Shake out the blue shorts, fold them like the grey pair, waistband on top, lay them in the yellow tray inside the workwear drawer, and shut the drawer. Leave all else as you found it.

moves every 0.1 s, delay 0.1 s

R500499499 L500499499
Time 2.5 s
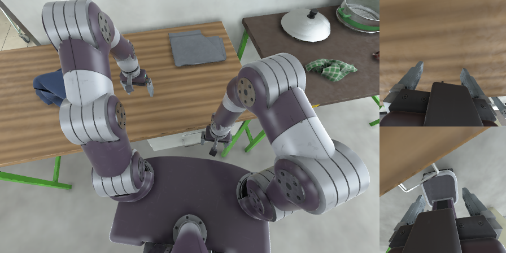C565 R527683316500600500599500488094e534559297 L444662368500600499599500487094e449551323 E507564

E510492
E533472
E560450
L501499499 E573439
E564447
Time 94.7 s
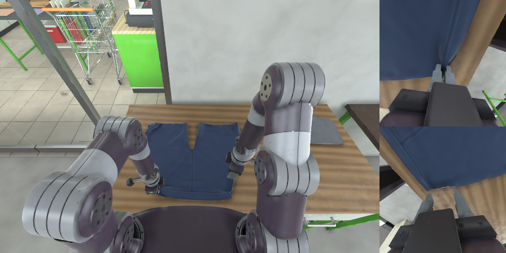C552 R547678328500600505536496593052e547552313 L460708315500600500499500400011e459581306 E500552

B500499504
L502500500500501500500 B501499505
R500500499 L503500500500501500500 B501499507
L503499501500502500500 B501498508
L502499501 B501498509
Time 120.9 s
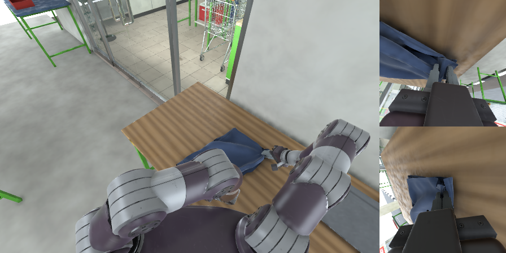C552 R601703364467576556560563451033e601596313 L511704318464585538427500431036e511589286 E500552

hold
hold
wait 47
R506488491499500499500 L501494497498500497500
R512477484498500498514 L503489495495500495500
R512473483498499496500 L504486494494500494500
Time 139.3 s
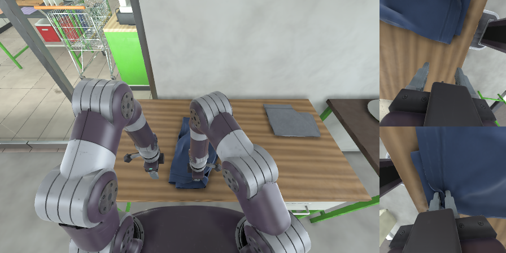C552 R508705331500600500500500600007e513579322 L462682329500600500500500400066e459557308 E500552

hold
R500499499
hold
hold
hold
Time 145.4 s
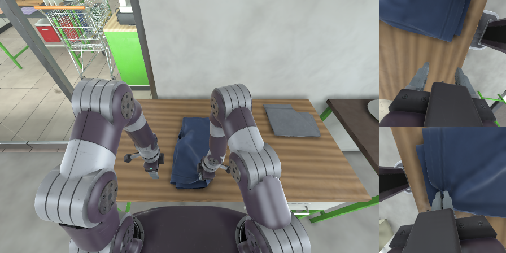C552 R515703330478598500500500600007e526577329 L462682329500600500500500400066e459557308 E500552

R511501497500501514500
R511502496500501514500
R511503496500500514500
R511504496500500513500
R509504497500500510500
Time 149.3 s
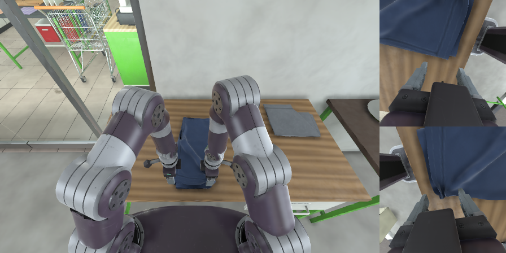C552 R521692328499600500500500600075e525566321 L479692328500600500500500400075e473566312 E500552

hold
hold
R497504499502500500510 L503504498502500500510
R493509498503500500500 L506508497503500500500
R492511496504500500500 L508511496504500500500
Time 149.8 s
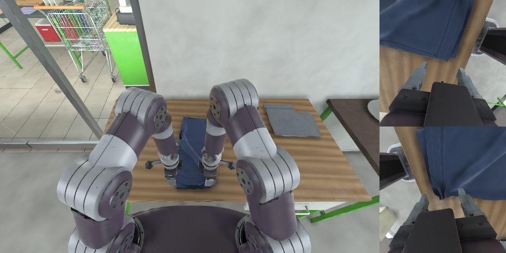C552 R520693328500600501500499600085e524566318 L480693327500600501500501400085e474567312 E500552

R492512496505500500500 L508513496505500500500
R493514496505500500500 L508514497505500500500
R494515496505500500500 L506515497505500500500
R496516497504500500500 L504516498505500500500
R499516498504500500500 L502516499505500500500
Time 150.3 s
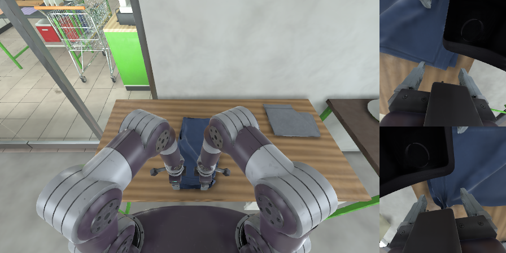C552 R515700328500599510501490599085e524576306 L484701326500600509500509400085e475576304 E500552

R500516499 L501516499
R500515499 L501515499
R500514499 L500515500
R500513499 L500514500
R500508499 L500509499501500500500
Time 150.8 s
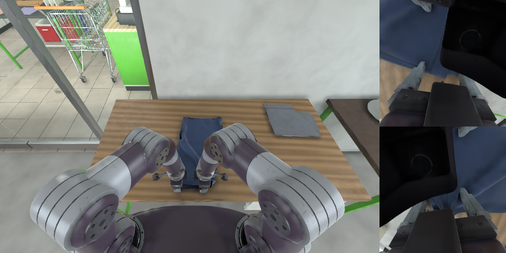C552 R515709328500599513500487599085e525585302 L485710326500599512500512401085e474586300 E500552

R501503498
hold
hold
R500503499498500500500 L500503500498500500500
R500503499496500500492 L500503500496500500492
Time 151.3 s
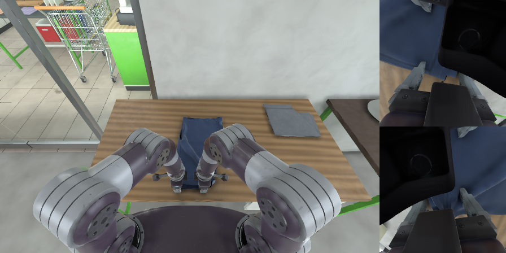C552 R515710328500599512500488599084e525587303 L485711326500599512500512401084e475587300 E500552

R501502502 L500503502498500500500
R500501505501500500492 L500501506501500500492
R500501505 L500501507503500500500
R500501505502500500490 L500500506503500500490
R500501507502500500490 L500501508503500500490
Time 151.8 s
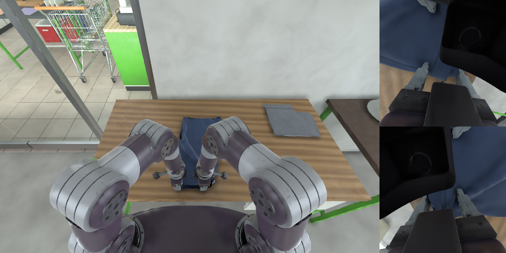C552 R515710330500600510501490600059e523586309 L485712328500600509500509400058e476587307 E500552

R500501507502500500491 L499500509503500500492
R500501508503500500490 L500501509504501500500
R500501510504499500490 L500501508504501501490
R500501507504499500490 L500501508504500501490
R500501509505500500490 L499501508505500500490
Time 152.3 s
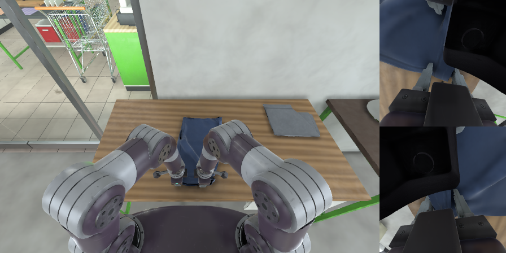C552 R515710332500599513500487599042e524587307 L485711330500599512500512401043e475588305 E500552

R500501508505500499493 L499501508505500500492e494505488
R500502509505499500490 L500501507505500500490
R500501507504499500492 L500501508504500500500
R500502509503500500490 L500500508503500500490
R500501507501500500494 L500500509502501501490
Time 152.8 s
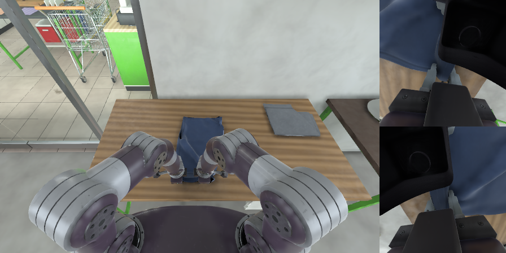C552 R515709334500598519500481598027e526588301 L485710333500598519500519402021e473589300 E500552

R500501508 L500500506
hold
hold
R500500501501500500490 L501500500500500500490
R500500501501500500490
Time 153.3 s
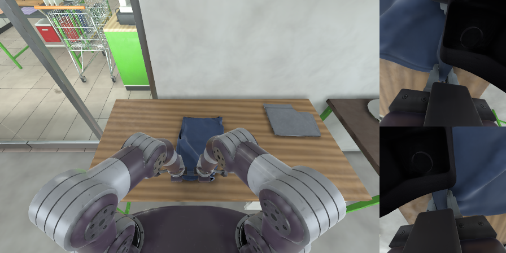C552 R515709335500598519500481598015e527589301 L485711334500598520499520402021e473590299 E500552

R501501500501500500496
hold
hold
L500500500500500500496
hold
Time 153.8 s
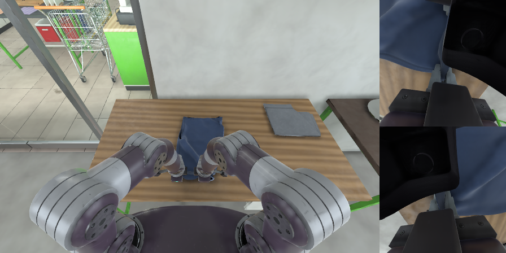C552 R515709335500598521501479598014e527589299 L485711334500598520499520402015e473590299 E500552

R500501499499500499490 L500500499500500500490
hold
R501501498499500500495 L499500499500500500494
R501501498500500500495 L499500500500500500494
R501502498500500500495 L500500499500500500494
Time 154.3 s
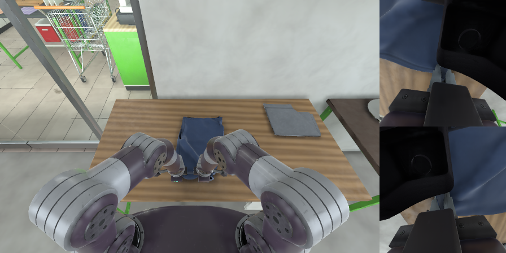C552 R515709336500598520501480598011e527589300 L485711334500598520500520402012e472590299 E500552

L500500499
hold
hold
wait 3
R501495498e499501501 L500494500e502492504
R501489498 L500487500
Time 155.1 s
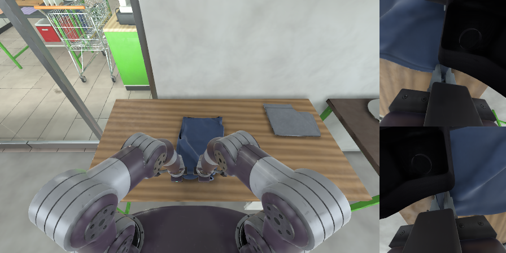C552 R515709336499598521501479598011e527589299 L485711334500598520499520402012e473589299 E500552

R500485499 L500483499
R500482499 L499482499
R500480499 L499481499
R500480499 L499481498
R500481499 L500480499
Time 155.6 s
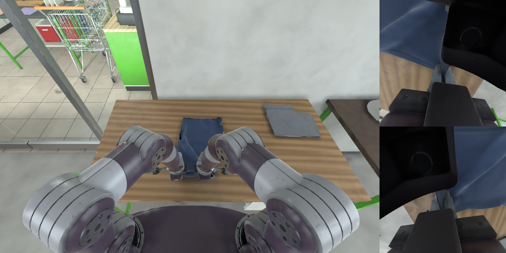C552 R515703335500598521501479598010e528583298 L485704334500598520499520402012e472583299 E500552

R500481499 L500481499
R500481499 L500481499
R500481499 L500482499
R500483499 L500483499
R500485499 L500485499
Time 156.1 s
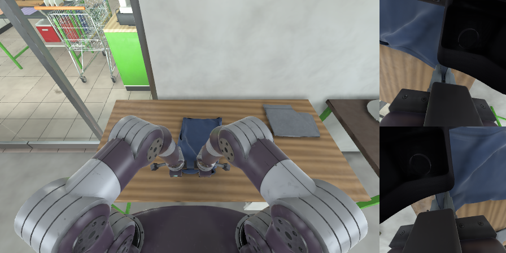C552 R515693335500598520501480598010e528574297 L485694334500598520499520402012e472573298 E500552

R500491499 L499491499
hold
hold
hold
L500499499
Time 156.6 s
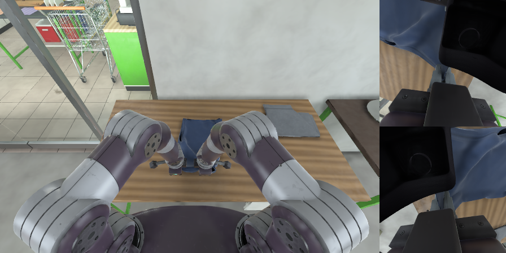C552 R515689335500598520501480598010e528570297 L485690334500598520500520402012e472570298 E500552

R501497498 L500498498
R501491494 L500492494
R500484490 L500484490
R500480485 L499479487
R501478484 L499478485
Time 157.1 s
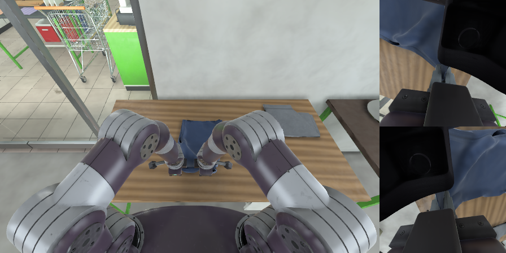C552 R515685333500598520501480598010e529567294 L485686332500598520500520402012e471567295 E500552

R501477484 L499477485
R501477484499500499500 L500477485
R500477484 L500477485
R500477485 L499477485
R501479486 L499479486
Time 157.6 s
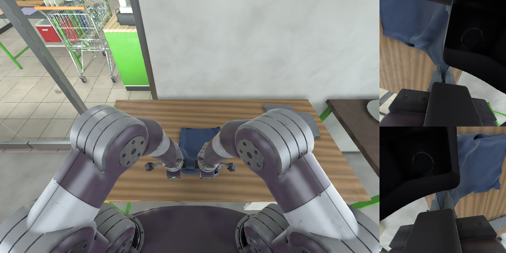C552 R515672325500598521501479598010e531556285 L485674325500598521500521402012e469556287 E500552

R501482487 L500482488
R501489492 L499489493
R500496497
hold
hold
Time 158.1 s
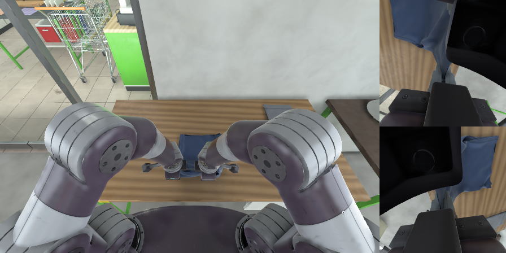C552 R515666321500598520501480598010e534551280 L484668321500598520500520402012e466550282 E500552

hold
hold
R501499499
hold
B499500500
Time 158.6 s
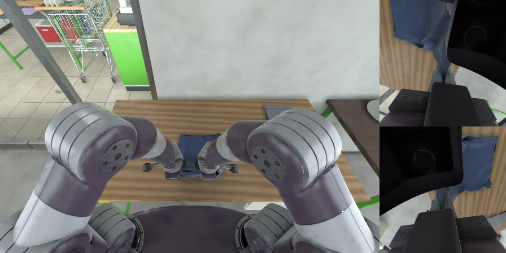C552 R515666321500598520500480598010e534551279 L484668321500598520500520402012e467550282 E500552

B492500500
B478500500
B463500500
B451500499
B444500499
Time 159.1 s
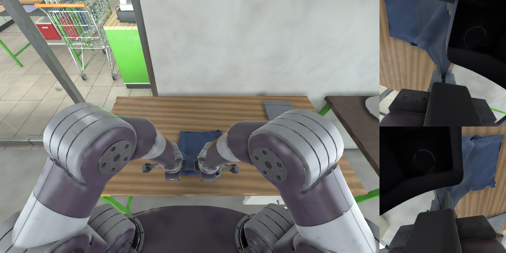C552 R515667319500598519501481598010e534550279 L484668319500598520500520402012e466549282 E500552

B442500500
B445500500
B452500500
B464500500
B479500500
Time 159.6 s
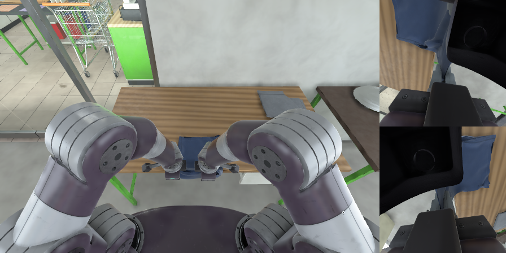C552 R515666321500598520500480598010e534551283 L484667322500598520500520402012e467550285 E500552

L500501504
hold
hold
hold
hold
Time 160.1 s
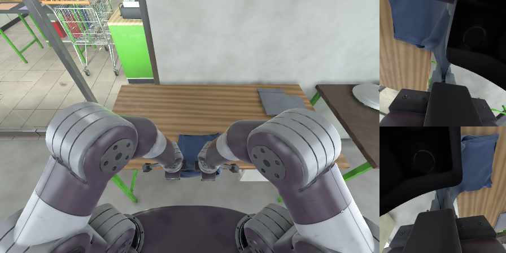C552 R515667320500598520500480598010e534551278 L484668321500598520500520402012e467550281 E500552

hold
hold
hold
R500492501 L500493501499500500500
R500485501499500500500 L500485501
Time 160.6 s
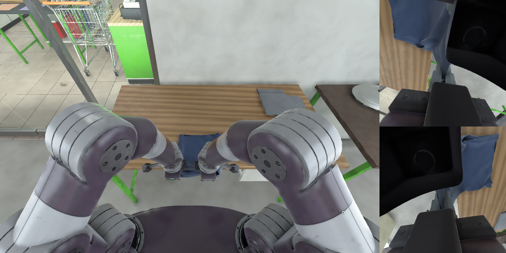C552 R515665321500598520500480598010e534550279 L485667321500598520500520402012e466549282 E500552

R500481501498500500500 L500480500498500500500
R500480502498500500500 L500479501498500500500
R500478502498500500500 L500479502498500500500
R500478503498500500500 L500479502498500500500
R501480502498500500500 L499480502498500500500
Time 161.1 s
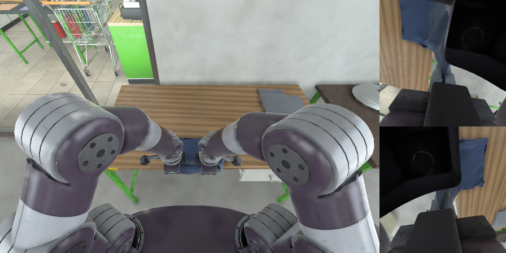C552 R515655322500599517500483599010e537544275 L485656322500599517500517401011e463542278 E500552

R501483502498500500500 L499483502498500500500
R500490501e502498498 L500489501e500492501
R500496500
hold
hold
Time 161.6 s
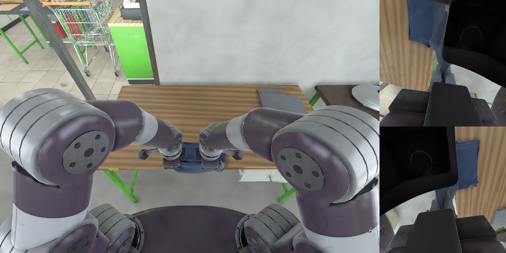C552 R515651323500599515500485599010e538543274 L485652323500599515500515401011e463540278 E500552

hold
hold
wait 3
R501491499 L499491499
R500484500e503498495 L499484499e495492493
R500487501 L499487501499499500500
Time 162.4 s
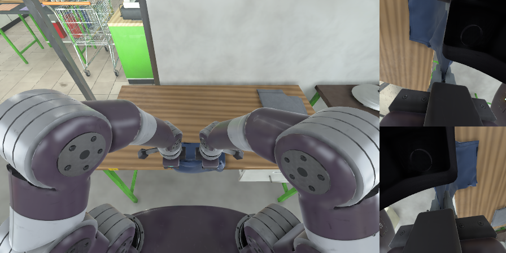C552 R515649323499599515501485599010e539543272 L485650323500599515500515401011e462540276 E500552

R501496504499499499500 L500496505
R501503511 L500503511499500500500
R500505517498500500500 L499506517498500500500
R500507522 L499507523
R500509526499500500500 L499508526499500500500
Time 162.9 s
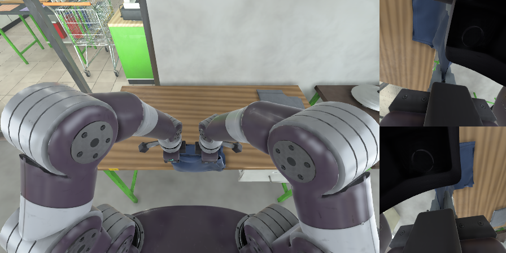C552 R515649328500599513500487599010e538544276 L484651328500599512500512401011e463540280 E500552

R500510528499500500500 L500509528499500500500
R501510528499500500500 L500510528
R501510526499500500500 L499510526499500500500
R500510524499500500500 L499510524
R500511523499500500500 L499511523499500500500
